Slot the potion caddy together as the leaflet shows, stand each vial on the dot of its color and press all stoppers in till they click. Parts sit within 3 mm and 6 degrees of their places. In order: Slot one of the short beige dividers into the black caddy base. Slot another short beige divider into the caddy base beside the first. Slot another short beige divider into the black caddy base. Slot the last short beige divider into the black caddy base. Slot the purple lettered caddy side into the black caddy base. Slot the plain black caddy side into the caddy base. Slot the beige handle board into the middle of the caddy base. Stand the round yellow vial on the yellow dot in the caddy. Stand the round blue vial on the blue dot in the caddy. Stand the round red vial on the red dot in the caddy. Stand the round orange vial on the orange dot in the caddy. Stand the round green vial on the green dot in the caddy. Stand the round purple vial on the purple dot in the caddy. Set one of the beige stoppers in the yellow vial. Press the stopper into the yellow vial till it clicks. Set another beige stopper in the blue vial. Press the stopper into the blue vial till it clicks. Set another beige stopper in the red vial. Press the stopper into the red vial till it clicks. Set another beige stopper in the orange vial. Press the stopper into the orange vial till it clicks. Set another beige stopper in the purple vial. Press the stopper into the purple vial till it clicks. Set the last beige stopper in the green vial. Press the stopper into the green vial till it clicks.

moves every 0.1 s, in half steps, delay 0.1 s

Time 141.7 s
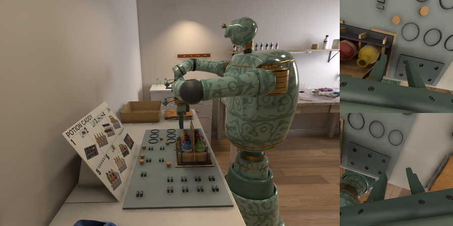C518 R514582548501600500441501580042e542522614 L511599496501600499499501600042e522535425

L411562474
L441548480
L471530488
hold
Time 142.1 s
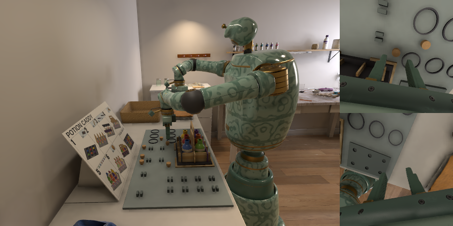C518 R514582548501600500441501580042e542522614 L495610492501600500499500600042e523544426

L499504498
hold
hold
L502512499
L502524499500500503500
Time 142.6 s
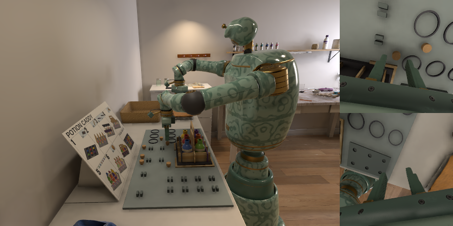C518 R514582548501600500441501580042e542522614 L495612492500600500499500600042e523545426

L502530499
L500526500
L500520500
L502514499
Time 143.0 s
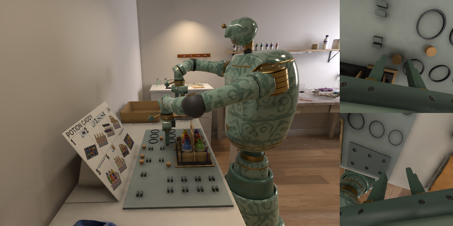C518 R514582548501600500441501580042e542522614 L495617492499600500499500600042e524549427

hold
hold
hold
L500498500500500500460
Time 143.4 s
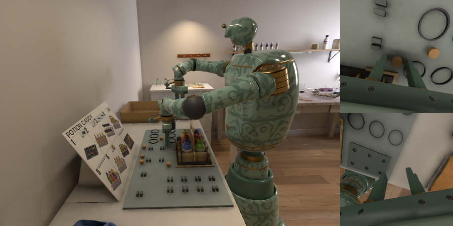C518 R514582548501600500441501580042e542522614 L495619491499600500499500600042e524550427

L500498500500500500460
L501500502500500500479
hold
hold
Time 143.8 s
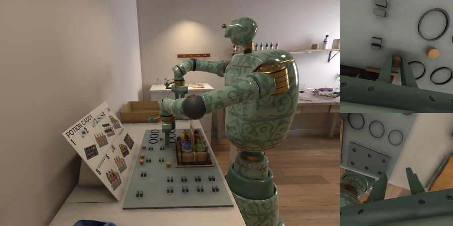C518 R514582548501600500441501580042e542522614 L495619492499600500499500600019e524550427

hold
L502486499
L502470499
L510440494
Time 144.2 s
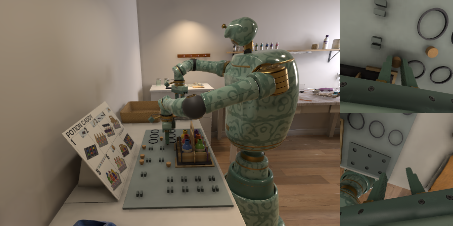C518 R514582548501600500441501580042e542522614 L495617492499600500499500600019e524550427

L524414485
L549400471
L571398460500500497500
L580406452
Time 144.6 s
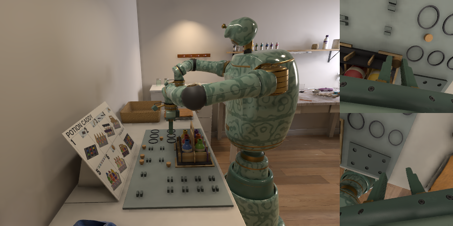C518 R514582548501600499441501580042e542522614 L502600487498600500499500600020e523539420

L576418453e514442443
L553454470
L527490485
L509510495
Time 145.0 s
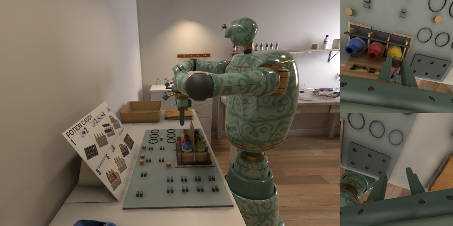C518 R514582548501600500441501580042e542522614 L515586480499600500499500600020e526528408

L504516499
hold
hold
hold
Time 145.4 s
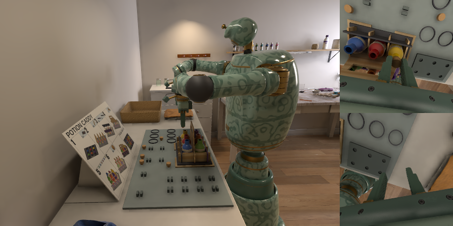C518 R514582548501600500441501580042e542522614 L516589480500600500499500600020e526529408

L508508501
L517514501
L517516501501500502500
L511514501
L506516500
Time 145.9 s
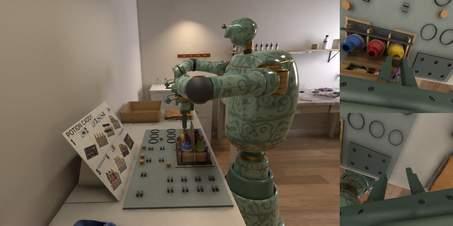C518 R514582548501600500441501580042e542522614 L518591480499600500499500600020e526530408

L502516499
L500516500
L500516500
L500514500
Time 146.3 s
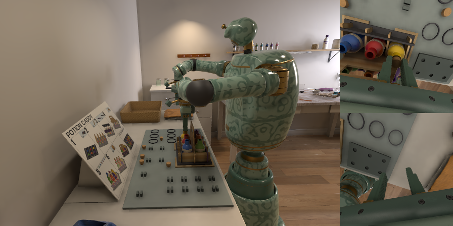C518 R514582548501600500441501580042e542522614 L518595480499600501499499600020e526533408

L502514499
L502516499
L502516499
L502510499
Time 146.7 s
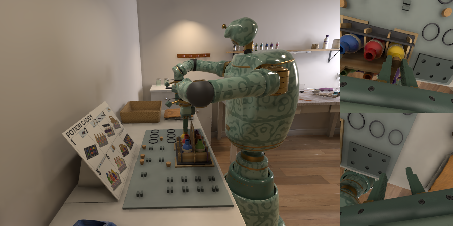C518 R515582548501600500441501580042e542522614 L518595480499600501499499600020e526533408

L502506499
L502504499
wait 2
L502510499499500498500
L502514499
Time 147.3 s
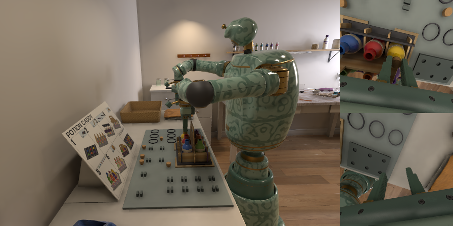C518 R514582548501600500441501580042e542522614 L518596480499600501499499600020e526533408

L502516499
L502520499
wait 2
L502510499
L503502497
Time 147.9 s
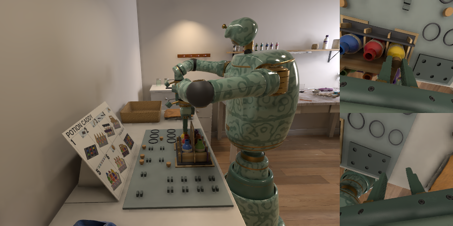C518 R515582548501600500441501580042e542522614 L518596480499600500499500600020e526533408

hold
L502502499
hold
hold
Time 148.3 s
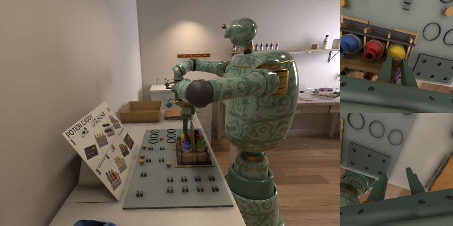C518 R514582548501600500441501580042e542522614 L518596480499600500499500600020e526533408

L503502500499500498512
hold
hold
L500498500
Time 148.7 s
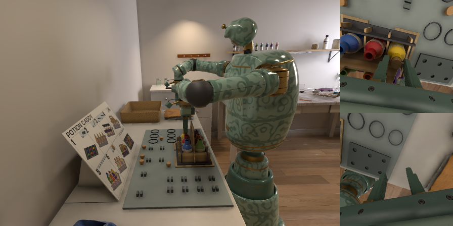C518 R514582548501600500441501580042e542522614 L519596480500600500499500600032e526533408

L500496500
L500486500
L500478500
L502476499
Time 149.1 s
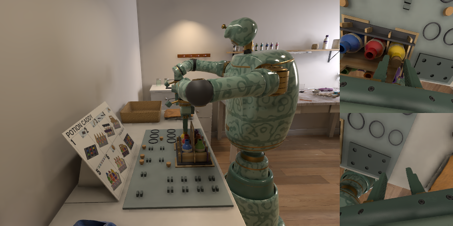C518 R514582548501600500441501580042e542522614 L519594480500600500499500600032e526532408

L502480499
L500486500
hold
hold
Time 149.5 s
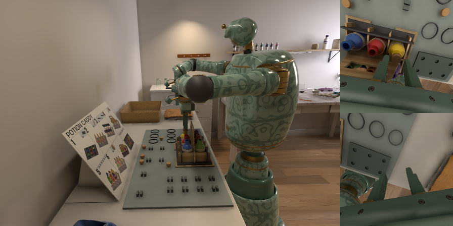C518 R514582548501600500441501580042e542522614 L519591480500600500499500600032e526529408

hold
L502500499500500500468
hold
hold
hold
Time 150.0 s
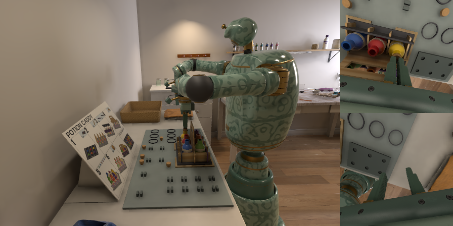C518 R514582548501600500441501580042e542522614 L519591480500600500499500600000e526529408

L501502502
L501508502
L500514500
L502516499e502520499
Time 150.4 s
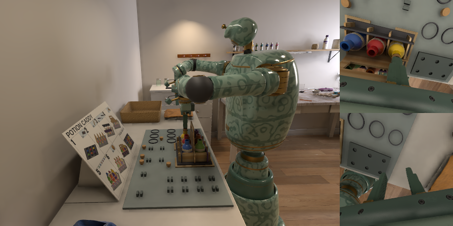C518 R514582548501600500441501580042e542522614 L519592480500600500499500600000e526530408

L502516499
L502520499
L502522499
hold
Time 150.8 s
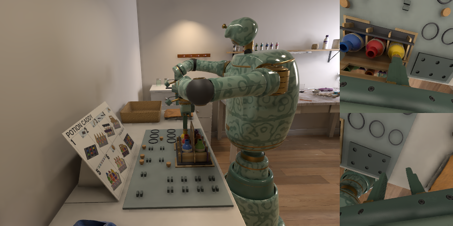C518 R515582548501600500441501580042e542522614 L518593480499600500499500600000e526532408

L502518499
L502510499
L502498499
L502484499
L502478499
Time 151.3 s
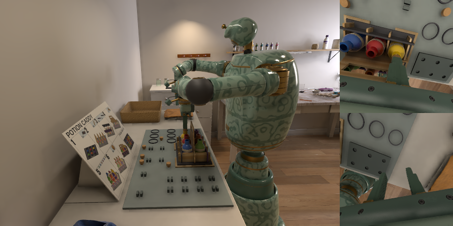C518 R514582548501600500441501580042e542522614 L518592480500600500499500600000e526531408

L503484500
hold
hold
hold
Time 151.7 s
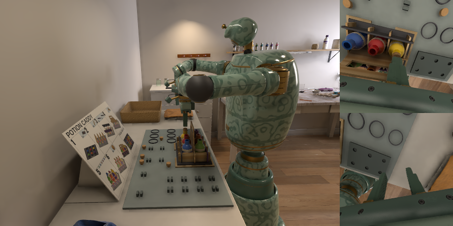C518 R514582548501600500441501580042e542522614 L519590480500600500499500600000e526529408

L498494494
L493488482500500500540
L479492457
L464502431
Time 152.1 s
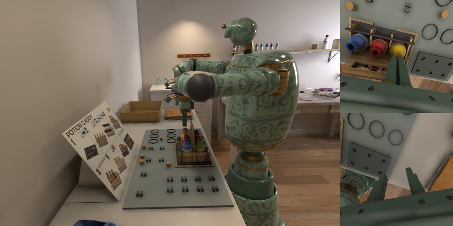C518 R514582548501600500441501580042e542522614 L517588477500600500499500600019e526528407

L454524413
L451546403
L449566401e546556437
L451574403
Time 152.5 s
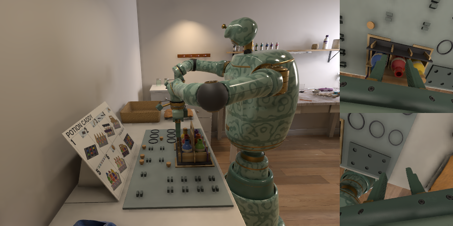C518 R514582548501600499441501580042e542522614 L508595459500600500499500600040e534532393

L456572412
L462564425
L473544447
L486522472
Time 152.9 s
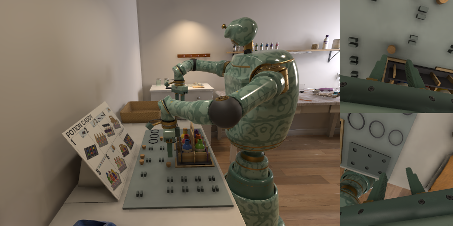C518 R514582548501600500441501580042e542522614 L499609441501600500499500600040e542542385

L495508491
L499502498
hold
L500498500501500502500
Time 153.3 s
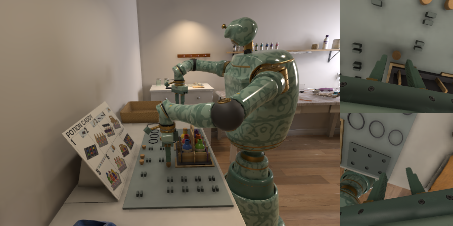C518 R514582548501600500441501580042e542522614 L497611439500600500499500600040e543544384

hold
hold
hold
hold
L501512502
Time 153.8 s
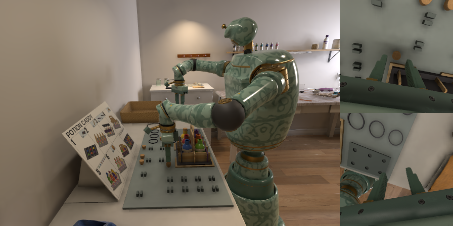C518 R514582548501600500441501580042e542522614 L497611439500600500499500600040e543544384

L501526502
L501532502
L503530500
L503522500
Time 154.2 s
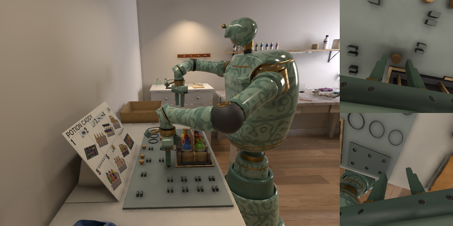C518 R514582548501600500441501580042e542522614 L497616439500600500499500600040e543546384

L500514500498500501500
hold
hold
hold
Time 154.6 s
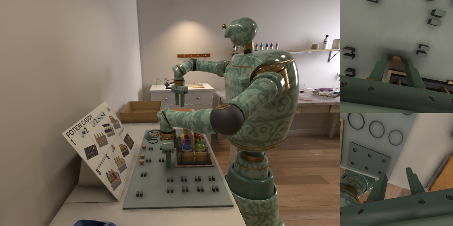C518 R514582548501600500441501580042e542522614 L497619439500600500499500600040e543548385

L502498499500500500460
hold
hold
L501500502
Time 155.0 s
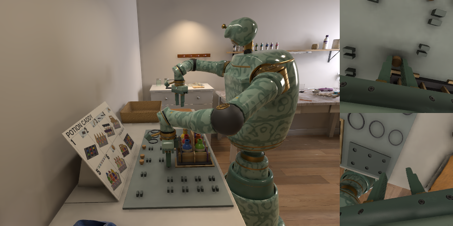C518 R514582548501600500441501580042e542522614 L497619439500600500499500600020e543548385

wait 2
L500492500
L500480500
L503456500
L510432505
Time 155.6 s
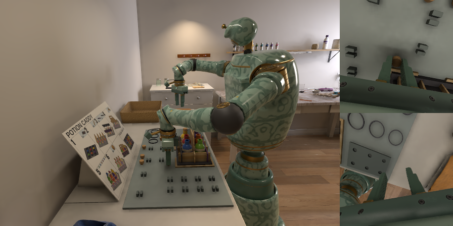C518 R514582548501600500441501580042e542522614 L497616439500600500499500600020e543547385

L523414514
L541408526
L558410537
L568414542
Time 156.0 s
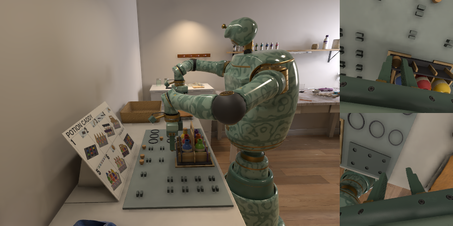C518 R514582548501600500441501580042e542522614 L503599443499600500499500600020e543539382

L562432539
L550452531
L530482519
L513506510502500499500
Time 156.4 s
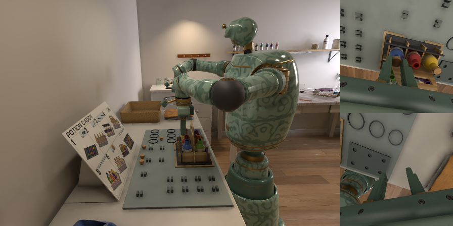C518 R514582548501600500441501580042e542522614 L515586450499600500499500600020e542529383

L505516503
L503512500
L501506502
L500502500
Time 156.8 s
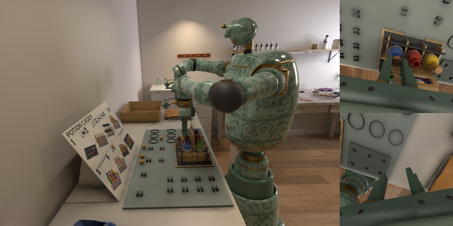C518 R514582548501600500441501580042e542522614 L516589451500600500499500600020e542530383

hold
hold
L511506501
L520512501
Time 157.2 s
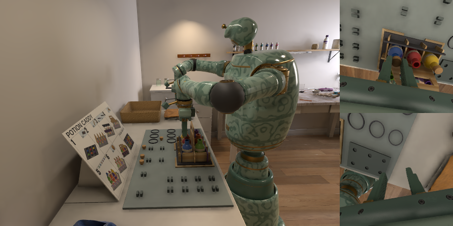C518 R514582548501600500441501580042e542522614 L516589451500600500499500600020e542530383

L518514500
L510512499
L504514499
L502516499
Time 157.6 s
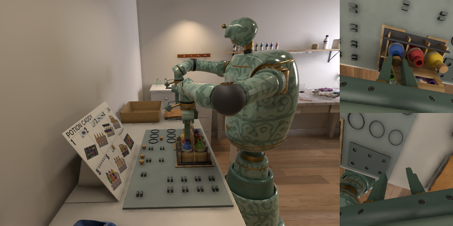C518 R514582548501600500441501580042e542522614 L519592451500600500499500600020e542532382

L500516500
L500516500
L500514500
L502516499
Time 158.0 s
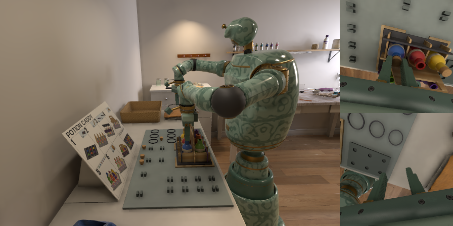C518 R514581548501600500441501580042e542522614 L519595451499600500499500600020e542534383

L502518499
hold
L502510499
L502504499
hold
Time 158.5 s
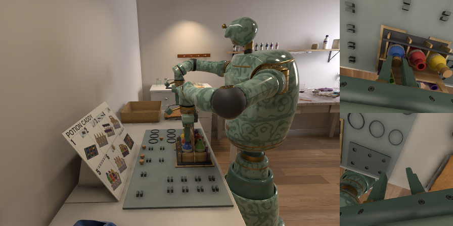C518 R515582548501600500441501580042e542522614 L519595451499600500499500600020e543534382

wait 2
L502508499
L502512499
L502516499499500498500
L503518497
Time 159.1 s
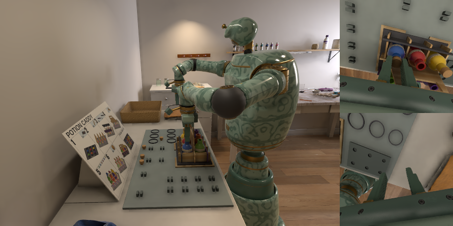C518 R515581548501600500441501580042e542522614 L519595451499600500499500600020e543534382

L503518497
hold
L502508499
L502500499
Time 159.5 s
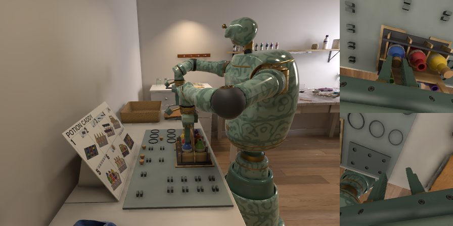C518 R515582548501600500441501580042e542522614 L519596451499600500499500600020e542535383

L502498499
hold
hold
L502498499500500500513
hold
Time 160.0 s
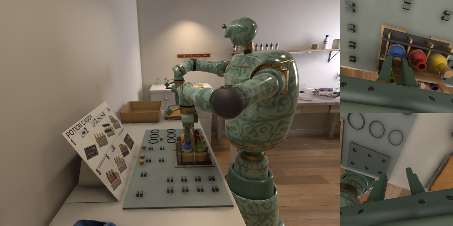C518 R514582548501600500441501580042e542522614 L519596451500600500499500600020e542534383

hold
hold
L501494502
L500482500
L500476500
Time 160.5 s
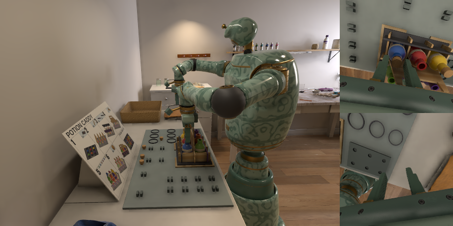C518 R514582548501600500441501580042e542522614 L519595451500600500499500600033e542534383

L500478500
L501484502
L500490500
hold
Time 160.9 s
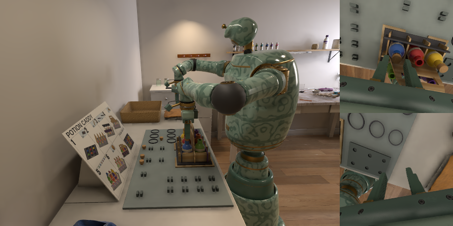C518 R514582548501600500441501580042e542522614 L519591451500600500499500600033e542531382

hold
L501500502501500502468
hold
L502498499500500500500
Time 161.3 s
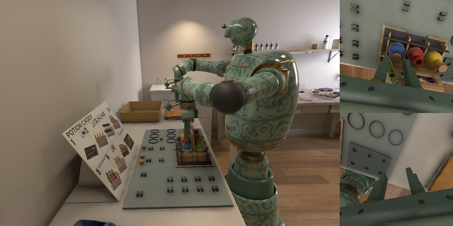C518 R514582548501600500441501580042e542522614 L519590451500600500499500600015e542531382

L502498499
L500500500
L501506502
L503512500
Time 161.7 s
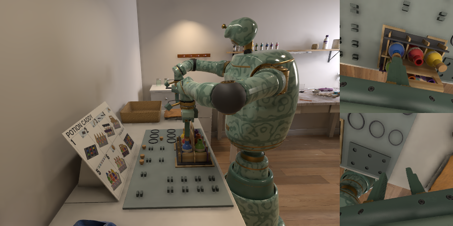C518 R514582548501600500441501580042e542522614 L519590451500600500499500600000e542531382

L502516499
L500516500
L500514500
L502518499
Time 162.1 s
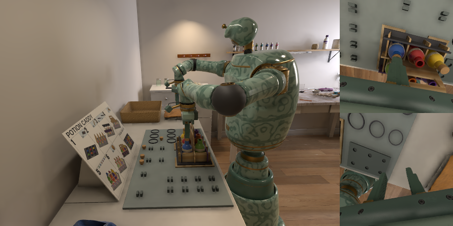C518 R515581548501600500441501580042e542522614 L519593451499600500499500600000e542532382

L502520499
hold
L502512499
L502502499
L502488499
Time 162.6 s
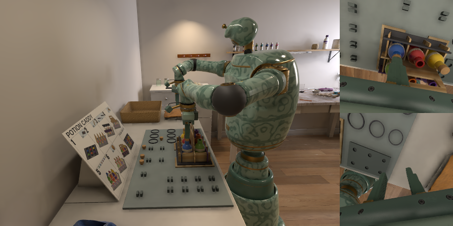C518 R515582548501600500441501580042e542522614 L519593451499600500499500600000e542533382

L500476500
L501478502
hold
hold
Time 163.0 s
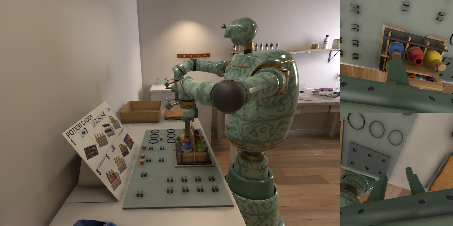C518 R514581548501600500441501580042e542522614 L519589451500600500499500600000e542530382

hold
L494494500
L484490500500500500540
L459492504
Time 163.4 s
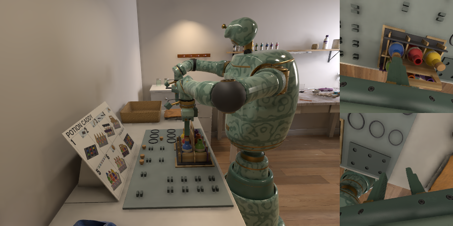C518 R514582548501600500441501580042e542522614 L518589451500600500499500600000e542530382

L434498509
L408504513e469514537
L393510513e462522551
L390530513
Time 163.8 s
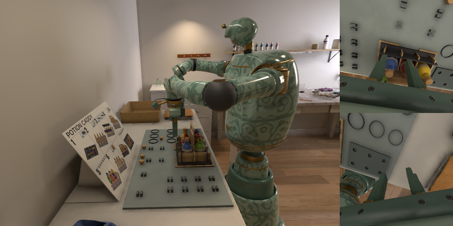C518 R514582548501600500441501580042e542522614 L502589453500600500499500600040e538531388

L393552513
L397568512
L400572512
L410568512
